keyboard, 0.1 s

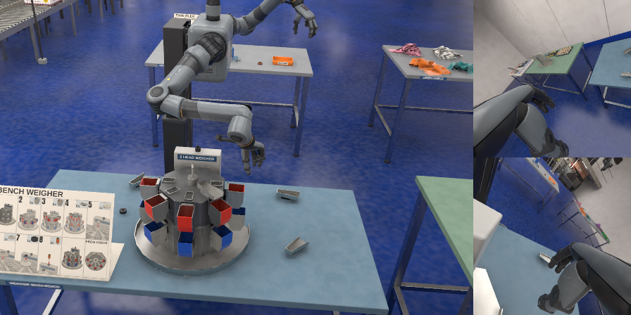R 103 874 1417, 14 98 -11, 48 3 88, 54, tips 17 11 124, 27 81 125, 6 82 125, -13 40 67. L 361 552 2191, 1 100 1, -81 0 59, 69, tips 17 -4 124, 27 -89 125, 6 -89 125, -13 -40 67. Base. Camera 1865, 2 51 86, 100 -5 0

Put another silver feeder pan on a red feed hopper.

R> d15 f14 w12 q2 j1
